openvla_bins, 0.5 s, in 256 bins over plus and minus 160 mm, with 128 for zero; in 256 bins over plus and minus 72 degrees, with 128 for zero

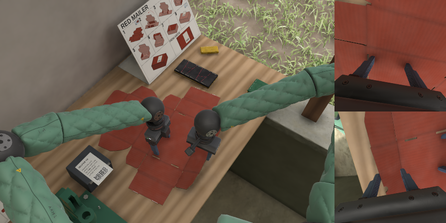R 126 156 1244, -2 57 82, -89 -39 25, 53. L -21 125 1308, 15 64 75, 48 -71 51, 80. Base. Camera 1149, 0 -59 -81

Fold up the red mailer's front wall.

139 135 129 132 121 133 115 128 128 128 128 128 128 185 128 128 128
